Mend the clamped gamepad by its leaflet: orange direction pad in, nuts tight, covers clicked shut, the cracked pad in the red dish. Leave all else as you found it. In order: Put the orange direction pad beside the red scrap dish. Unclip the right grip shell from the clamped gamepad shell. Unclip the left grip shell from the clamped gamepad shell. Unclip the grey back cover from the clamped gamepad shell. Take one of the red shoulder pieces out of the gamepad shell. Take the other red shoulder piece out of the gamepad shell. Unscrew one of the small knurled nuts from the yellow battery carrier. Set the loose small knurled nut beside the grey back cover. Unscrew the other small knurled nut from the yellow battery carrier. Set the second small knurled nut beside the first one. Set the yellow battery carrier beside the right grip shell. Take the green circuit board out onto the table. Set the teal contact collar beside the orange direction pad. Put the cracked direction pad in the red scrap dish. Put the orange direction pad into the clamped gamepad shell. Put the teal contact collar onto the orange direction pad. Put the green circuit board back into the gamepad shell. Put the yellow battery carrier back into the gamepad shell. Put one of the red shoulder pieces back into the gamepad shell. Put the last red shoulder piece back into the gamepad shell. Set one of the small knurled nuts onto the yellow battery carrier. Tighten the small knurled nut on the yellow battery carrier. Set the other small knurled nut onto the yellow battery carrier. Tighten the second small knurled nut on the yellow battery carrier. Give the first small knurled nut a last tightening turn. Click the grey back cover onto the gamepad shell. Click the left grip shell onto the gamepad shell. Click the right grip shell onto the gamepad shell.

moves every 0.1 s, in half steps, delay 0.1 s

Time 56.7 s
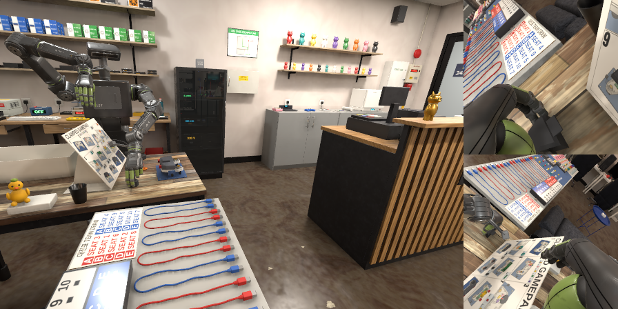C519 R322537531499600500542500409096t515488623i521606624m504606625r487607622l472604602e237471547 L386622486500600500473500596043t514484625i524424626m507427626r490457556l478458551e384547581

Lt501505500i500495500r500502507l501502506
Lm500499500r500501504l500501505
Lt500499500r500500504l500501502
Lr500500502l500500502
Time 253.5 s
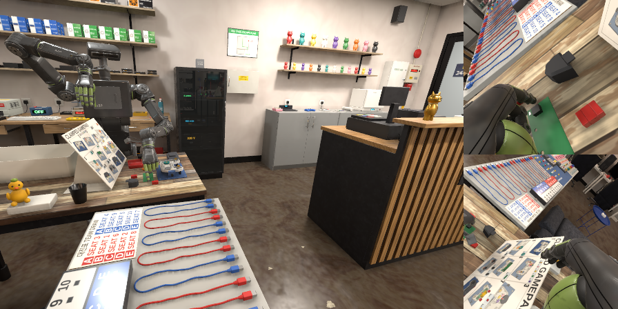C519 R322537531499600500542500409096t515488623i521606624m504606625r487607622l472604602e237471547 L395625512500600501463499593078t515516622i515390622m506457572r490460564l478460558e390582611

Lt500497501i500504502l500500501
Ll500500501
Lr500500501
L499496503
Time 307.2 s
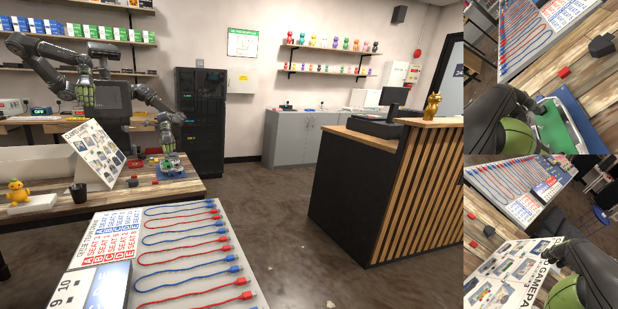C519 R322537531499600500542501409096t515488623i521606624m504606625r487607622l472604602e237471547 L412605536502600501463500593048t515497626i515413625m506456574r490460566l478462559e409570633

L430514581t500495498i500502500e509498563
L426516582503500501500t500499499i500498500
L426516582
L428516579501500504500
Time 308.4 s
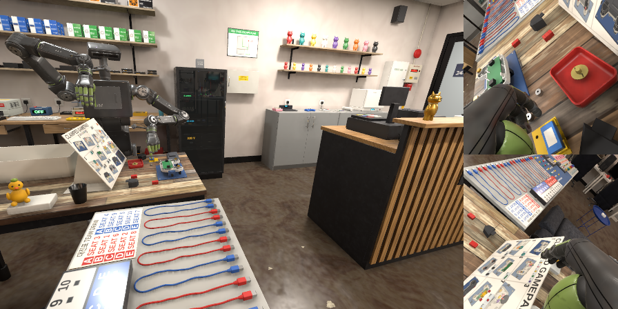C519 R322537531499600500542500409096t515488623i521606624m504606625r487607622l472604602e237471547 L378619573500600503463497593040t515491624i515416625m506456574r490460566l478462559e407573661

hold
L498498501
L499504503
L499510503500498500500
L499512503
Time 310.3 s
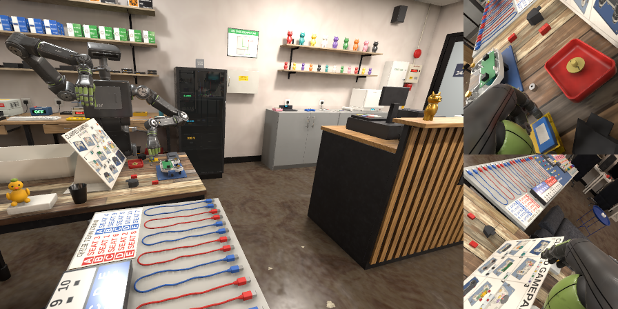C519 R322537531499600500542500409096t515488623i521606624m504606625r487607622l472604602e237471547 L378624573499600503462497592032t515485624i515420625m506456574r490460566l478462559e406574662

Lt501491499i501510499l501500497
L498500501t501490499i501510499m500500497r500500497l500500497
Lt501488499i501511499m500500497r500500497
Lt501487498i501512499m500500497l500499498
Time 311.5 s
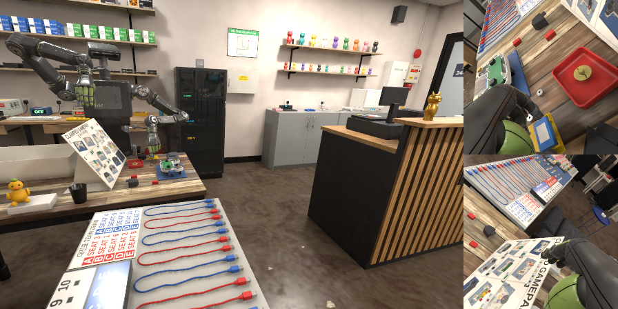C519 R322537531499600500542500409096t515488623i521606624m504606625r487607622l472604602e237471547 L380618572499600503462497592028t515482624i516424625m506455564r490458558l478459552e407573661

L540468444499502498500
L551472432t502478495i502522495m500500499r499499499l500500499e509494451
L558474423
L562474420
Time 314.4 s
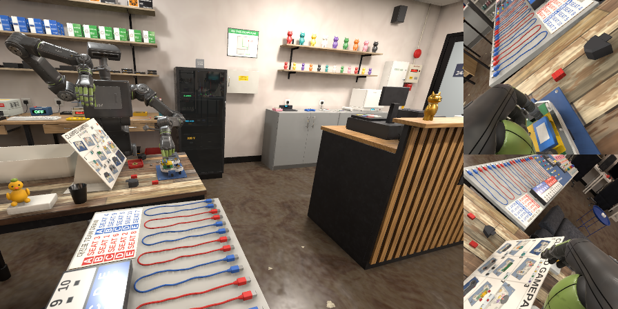C519 R322537531499600500542500409096t515488623i521606624m504606625r487607622l472604602e237471547 L413611530498600499465500594028t515482624i515424625m506455563r490457556l478458551e407572629

L498504501
L498502501t500484497i502516497
Lt501494499i500505499
Lt501501500i499499500
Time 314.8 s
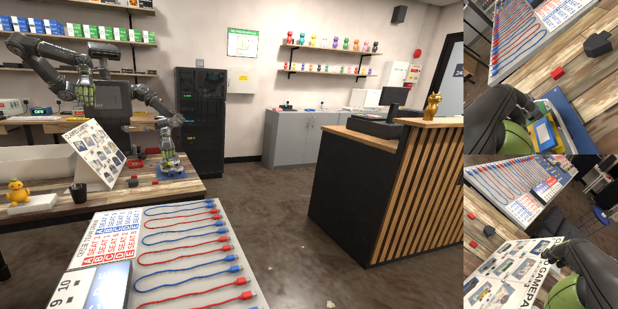C519 R322537531499600500542500409096t515488623i521606624m504606625r487607622l472604602e237471547 L413612530498600499464500593028t514483624i516424625m506455563r490457556l478458551e407573629

L498500501t501503500i500497500
Lt501505500i500495500
Lt500508500i500492500m500501505r500502504l501502504
Lt500509500i500492500m500500506r500501503l500501503
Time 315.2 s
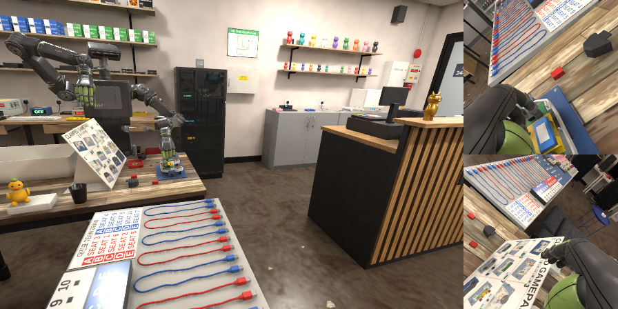C519 R322537531499600500542500409096t515488623i521606624m504606625r487607622l472604602e237471547 L413613530499600499465500593034t515486624i515419625m506455563r490457556l478458551e407573629

Li500497500m500500506r500502507l501502506
L498494501t500503500i500501500m500500506r500500504
L498488501m500501505r500500504l500500503
L498480501t500498500m500501504r500500502l500500502
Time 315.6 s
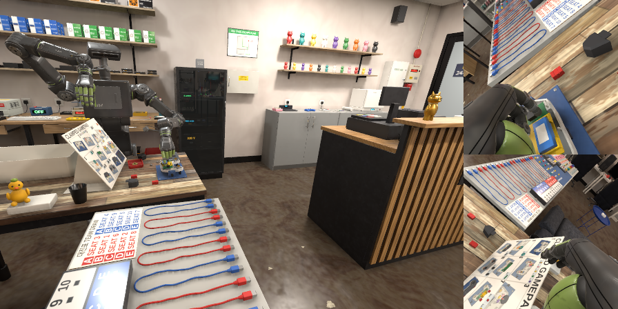C519 R322537531499600500542500409096t515488623i521606624m504606625r487607622l472604602e237471547 L413612530498600499465500594043t515493624i515415625m506456571r490459563l479461557e407573629

L499474503r500500502
L499474503t500498500
L496482501r500500501l501500501
Lt500499500r500501501
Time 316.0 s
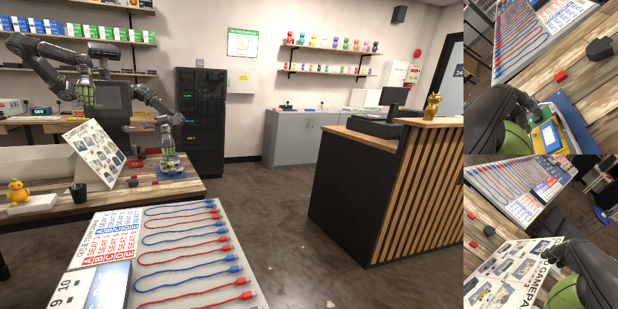C519 R322537531499600500542500409096t515488623i521606624m504606625r487607622l472604602e237471547 L413608530499600499465500594041t515492624i515416625m506457574r490459565l478461558e407571629

L498496501
Lr500501501
L498496501
L497484497
L497474491t500494500i500506500
L496480476t500488500i500512500
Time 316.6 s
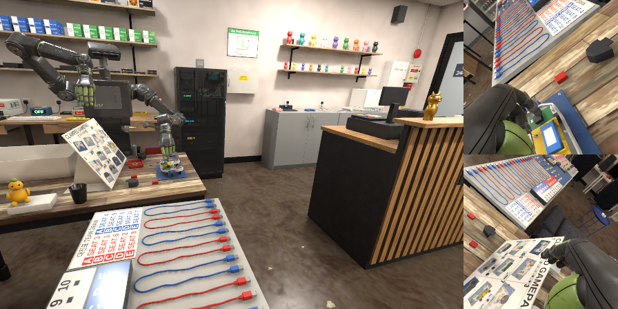C519 R322537531499600500542500409096t515488623i521606624m504606625r487607622l472604602e237471547 L413607530498600499465500593040t515491624i515416625m506457574r490460566l479461559e408571628

L494496458i500512500
L491512436t500491500i500505500
L489522417501500497500t500498500i500504500
L488530407t500498500
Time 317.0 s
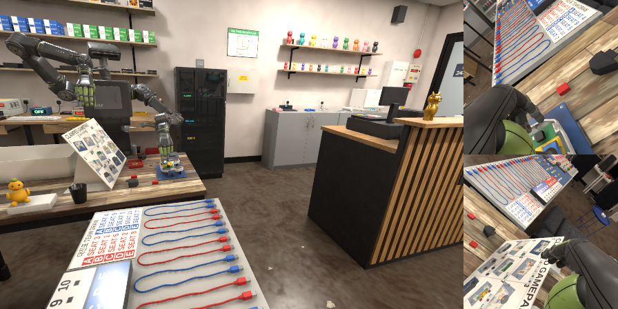C519 R322537531499600500542500409096t515488623i521606624m504606625r487607622l472604602e237471547 L412606521498600499465500593023t515480624i515427625m506457574r490460566l479461559e405570619

L487530405501500497500t500501500i500502500
L488530415t501493499i501508499m500500499r500500499l500500499
L491528429t500497500i500504500m500499500r500499500l500501500
L495532453t501489498i501511497m500500498r500500498l500500499
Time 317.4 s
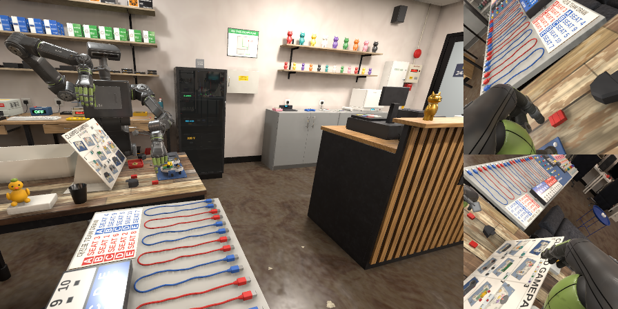C519 R322537531499600500542500409096t515488623i521606624m504606625r487607622l472604602e237471547 L410613501498600501465498594020t515478624i515430625m506457574r490460566l479461559e394567599

L497530473t499502500i499496500m500500501r500500501l500500501
L499520490499500498500t499503501
hold
hold
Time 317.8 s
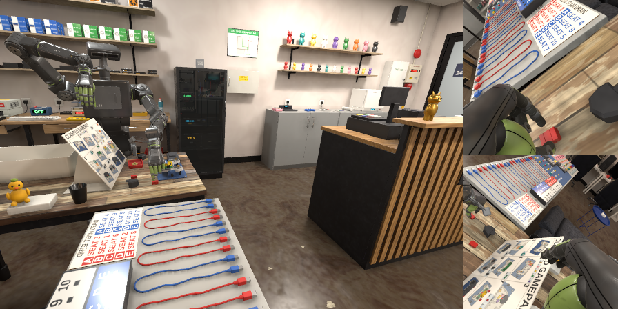C519 R322537531499600500542500409096t515488623i521606624m504606625r487607622l472604602e237471547 L409620494499600501465499593015t515474624i515432625m506457574r490460566l478461559e387564591

hold
L501504502
L501508502
L499510503
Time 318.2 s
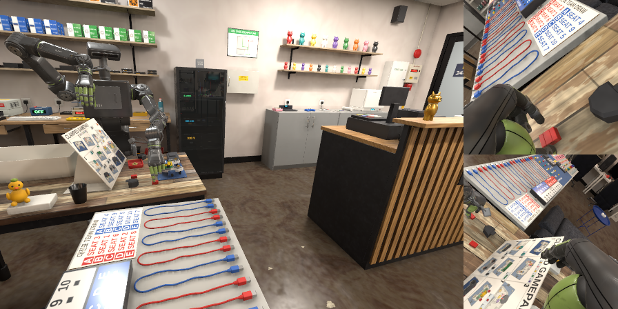C519 R322537531499600500542500409096t515488623i521606624m504606625r487607622l472604602e237471547 L410620494499600501464499593019t515477625i515430625m506457574r490460566l478461560e386565590

L499512503
L499512503
L498510501
L498506501
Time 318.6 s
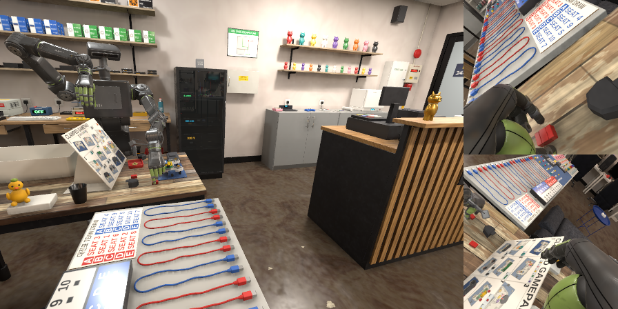C519 R322537531499600500542500409096t515488623i521606624m504606625r487607622l472604602e237471547 L410623494499600501465499593019t515477625i515430625m506457574r490460566l478461560e385565590

L499502503
hold
Lt500493500i500504501
Li500510501
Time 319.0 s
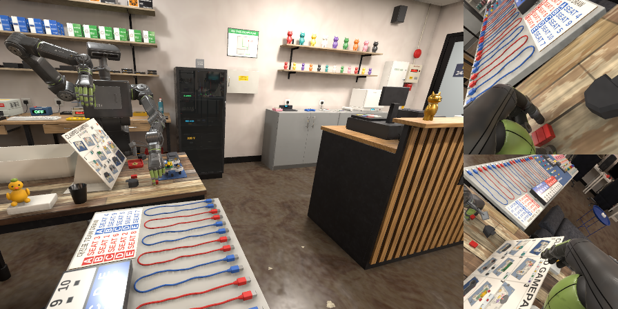C519 R322537531499600500542500409096t515488623i521606624m504606625r487607622l472604602e237471547 L410625494499600501464499593019t515477625i515430625m506457574r490460566l478461560e385565590

Lt500493500
Lt500495499
Lt501494499i501506498m500500499r500500499
Lt501489497i502511496m500500497r500500497l501500498
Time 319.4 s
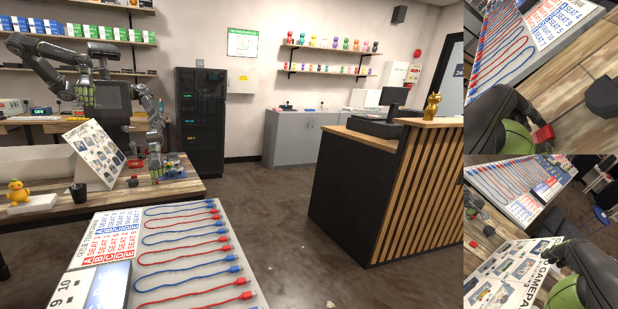C519 R322537531499600500542500409096t515488623i521606624m504606625r487607622l472604602e237471547 L410625494499600501464499593008t515470625i515438626m506457574r490460566l478461560e385565590

Lt501486496i502514495
Lt501485496m500500497r500500497l501499497
Lt501485495i502513495m500500497r500500497
Lm500500497r500500497l501500498
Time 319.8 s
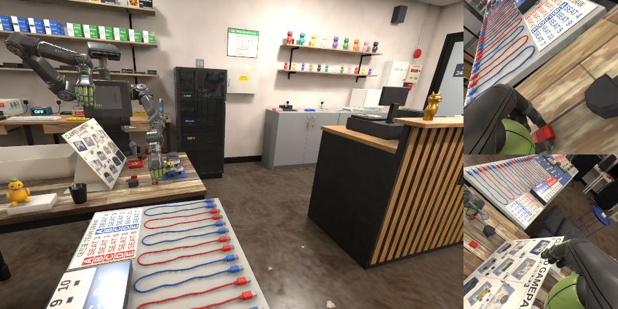C519 R322537531499600500542500409096t515488623i521606624m504606625r487607622l472604602e237471547 L410625494499600501464499593006t515468624i515439625m506456571r490460563l479461557e385565590

Lm500500497r500500497l500500498
hold
Lm500500497r500499497l500500498
hold
Lm500500497r500499497l500499498
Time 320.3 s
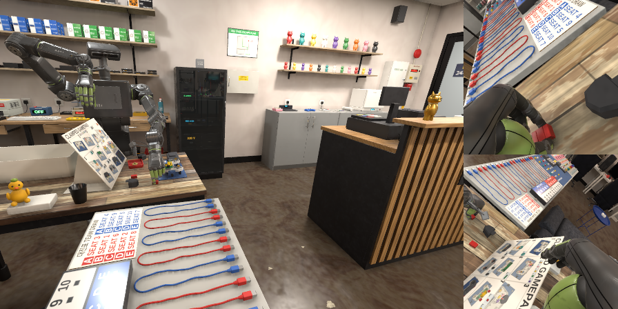C519 R322537531499600500542500409096t515488623i521606624m504606625r487607622l472604602e237471547 L410625494499600501464499593005t515467624i515439625m506456567r490460560l479460554e385565590

hold
L499496503t502486496m500500497r500499498l500499498
hold
hold
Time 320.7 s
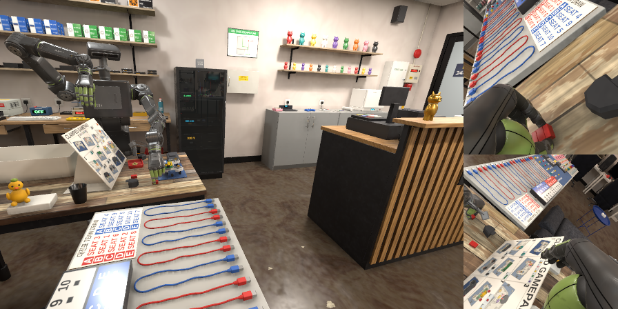C519 R322537531499600500542500409096t515488623i521606624m504606625r487607622l472604602e237471547 L410625494499600501464499593005t515467624i515439625m507456564r490458557l478459552e385565590

Lm500499499r499498499l500499499
hold
L499488503
L499474504
L499462509
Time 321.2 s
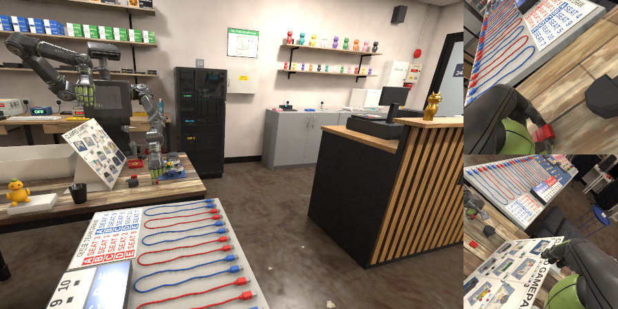C519 R322537531499600500542500409096t515488623i521606624m504606625r487607622l472604602e237471547 L410624494499600501464499593006t515468624i515439625m507455562r490457556l478458551e385565590

L495456516
L493456528e534504533
L493460541
L493468553
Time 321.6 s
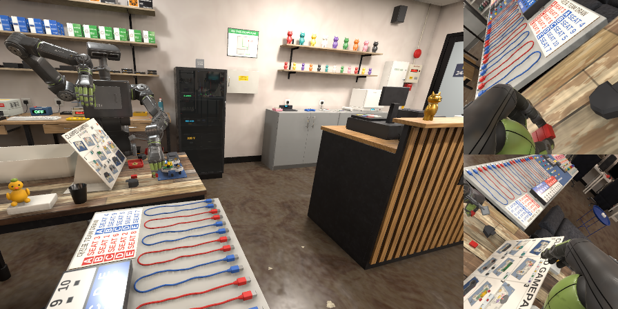C519 R322537531499600500542501409096t515488623i521606624m504606625r487607622l472604602e237471547 L409615497500600501464499593006t515468624i515439625m507455562r490457555l478458551e391566595

L490472563500498500500
L488476576
L487478587
L485480594501498502500
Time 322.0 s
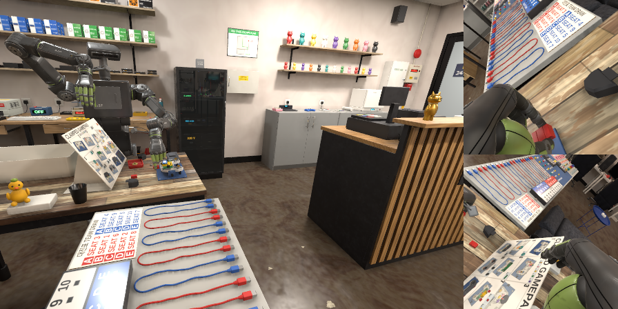C519 R322537531499600500542501409096t515488623i521606624m504606625r487607622l472604602e237471547 L407609510500600501464500593006t515468624i515439625m507455562r490457555l478458551e399570608

L484482596
L486486589
L487492574501500502500
L491502554
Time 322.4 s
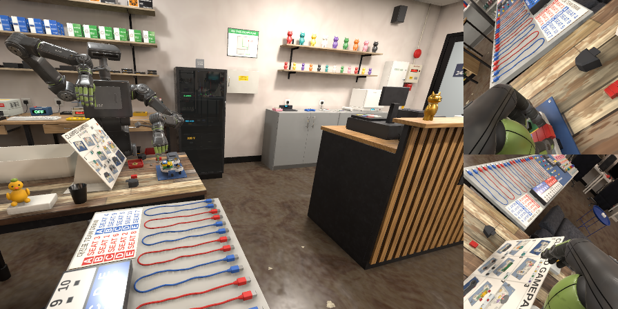C519 R322537531499600500542500409096t515488623i521606624m504606625r487607622l472604602e237471547 L404606530500600500463500593006t515468624i515439625m507455562r490457555l478458551e406573626

L494514534
L496516518e505498520
hold
hold
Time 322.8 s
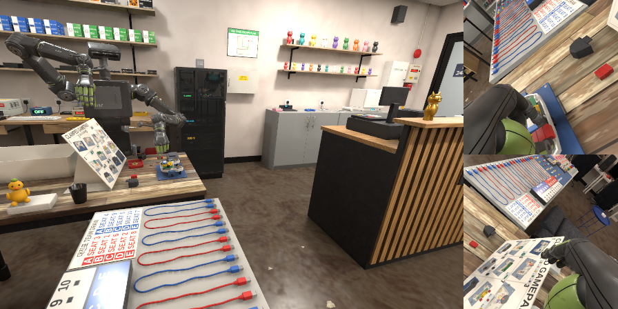C519 R322537531499600500542500409096t515488623i521606624m504606625r487607622l472604602e237471547 L403608538500600501463499593006t515468624i515439625m507455562r490457555l478458551e408573635

L498498501
hold
L500500500
L500504500502498499500
L500506500
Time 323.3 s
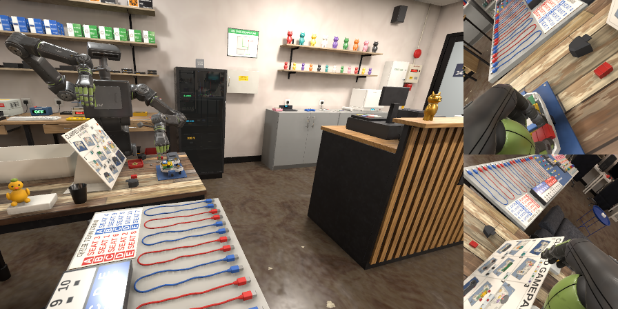C519 R322537531499600500542500409096t515488623i521606624m504606625r487607622l472604602e237471547 L403609539500600501463499593006t515468624i515439625m507455562r490457555l478458551e408572635

L500508500501500497500
L498512501
L498512501
L498508501
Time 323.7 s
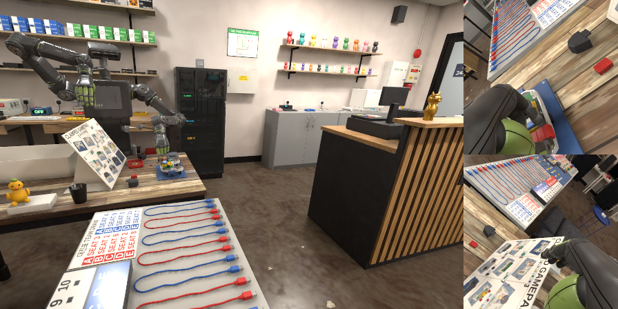C519 R322537531499600500542500409096t515488623i521606624m504606625r487607622l472604602e237471547 L403611538501600502462498593006t515468624i515439625m507455562r490457555l478458551e408573634

L498504501
L496502501t501493498i501507498
Lt500499500i500501500
Lt500502500i500498500
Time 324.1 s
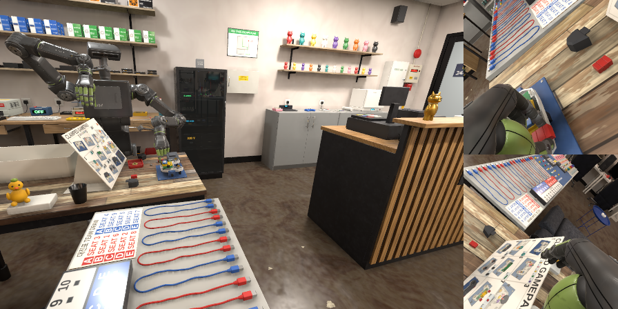C519 R322537531499600500542500409096t515488623i521606624m504606625r487607622l472604602e237471547 L403613538501600502462498593006t515468624i515438625m507455562r490457555l478458551e407574635

Lt500504500i500496500
Lt500508500i500492500m500500502r500501502l500501501
Lt500508500m500501507r501504504l501503503
Lt500505500m500502508r500501505l500501504
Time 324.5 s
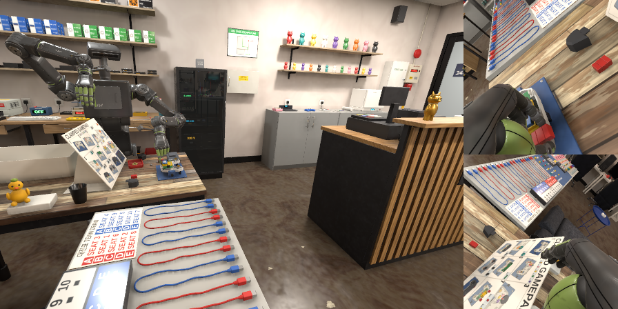C519 R322537531499600500542500409096t515488623i521606624m504606625r487607622l472604602e237471547 L403613539501600502462498593015t515474624i515432625m507455563r490457556l478459551e407574635

Li500499500m500501508r500501503l501502504
Lm500500505r500500506l501501506
hold
L500492500m499500502r500501504l500499503
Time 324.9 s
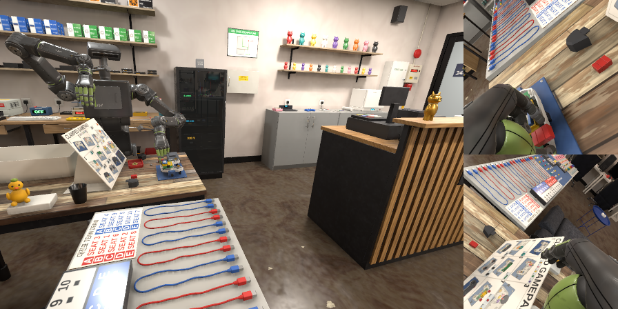C519 R322537531499600500542500409096t515488623i521606624m504606625r487607622l472604602e237471547 L403613539501600502462498593019t515477624i515429626m507457572r490459563l479461557e407574635

L500484500r500500502l500500501
L498476501
L496470501
L498474501
